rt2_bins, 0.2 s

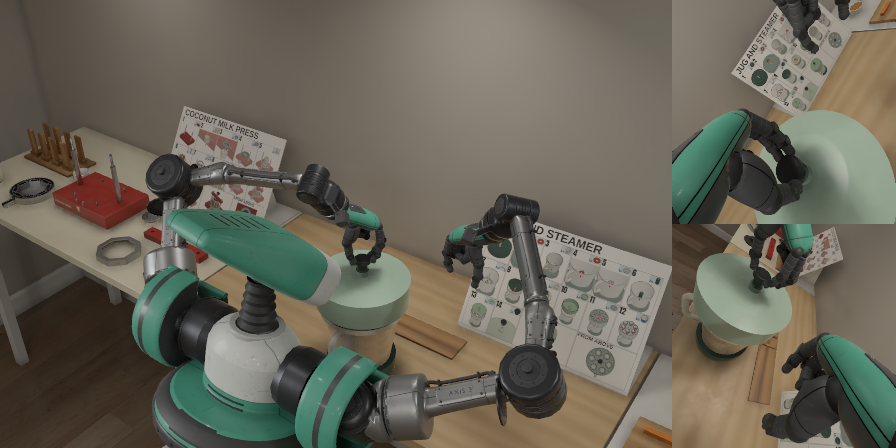R 475 -194 313, 0 -1 -100, 27 96 -1, 35, tips 15 12 125, 15 81 126, 6 44 74, -10 40 66, -21 39 60. L 422 12 302, 0 1 -100, -86 50 0, 27, tips 15 -23 124, 24 -64 125, 6 -66 125, -10 -42 56, -22 -41 51. Base. Camera -665 -751 1234, 67 51 -54, 60 -80 -2

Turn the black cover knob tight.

0 128 128 128 128 128 128 163 128 128 128 128 128 128 128 128 128 128 128 128 128 128 128 127 128 128 128 128 47 223 128 128 128 128 128 128 128 128 128 128 128 128 128 128 128 128 128 128
